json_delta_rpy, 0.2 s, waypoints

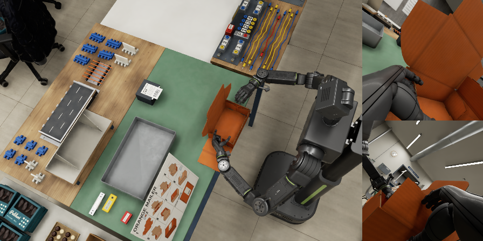R 476 -122 103, 24 77 -60, 18 57 80, 70, tips 13 -2 105, 18 81 105, 3 81 105, -11 82 102, -23 82 89. L 502 96 72, -4 -99 -16, -100 3 2, 51, tips 12 5 104, 14 -80 106, 5 -37 62, -8 -34 56, -18 -32 51. Base. Camera 266 788 1853, 25 -34 -91, -90 -44 -8

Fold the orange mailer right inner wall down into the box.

{"right": {"position": {"x": 0.6, "y": 1.0, "z": -0.6}, "rotation": {"roll": -0.1, "pitch": 0.1, "yaw": 0.0}, "grip": 0.85, "thumb": {"thumb_x": 0.0, "thumb_y": 1.0, "thumb_z": 0.0}, "index": {"index_x": 0.0, "index_y": -1.0, "index_z": 0.0}, "middle": {"middle_x": 0.0, "middle_y": -2.0, "middle_z": 0.0}, "ring": {"ring_x": -0.1, "ring_y": -0.5, "ring_z": -0.1}, "little": {"little_x": 0.0, "little_y": -1.0, "little_z": 1.0}}, "left": {"position": {"x": 0.8, "y": -0.4, "z": -5.5}, "rotation": {"roll": -0.4, "pitch": 0.0, "yaw": 0.0}, "grip": 0.64, "thumb": {"thumb_x": -9.0, "thumb_y": -0.2, "thumb_z": -1.1}, "index": {"index_x": -4.0, "index_y": -3.0, "index_z": -2.0}, "middle": {"middle_x": -0.1, "middle_y": 0.1, "middle_z": -0.1}, "ring": {"ring_x": -0.1, "ring_y": 0.0, "ring_z": -0.2}, "little": {"little_x": 0.0, "little_y": -0.4, "little_z": 0.8}}, "base": {"forward": 0.2, "left": -0.1, "turn_left": 0.0}}
